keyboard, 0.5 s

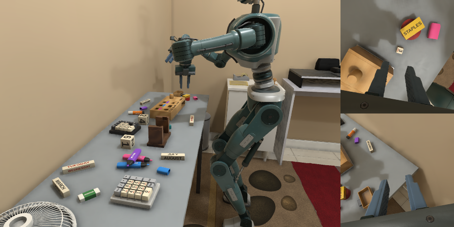R -11 218 1631, -56 64 -52, -68 0 74, 29. L 82 319 1315, 0 99 14, 100 -1 5, 29. Base. Camera 426, 0 35 94, 100 0 0

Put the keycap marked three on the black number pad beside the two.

L> d6 f21 w9 e5
